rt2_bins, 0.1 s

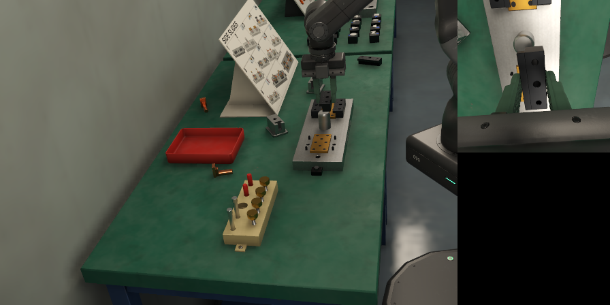R 330 -251 140, 0 0 -100, -80 59 0, 30. Base. Camera 1015 976 830, -26 -82 -51, -91 38 -15

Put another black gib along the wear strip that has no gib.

0 134 141 117 127 128 127 255 128 128 128
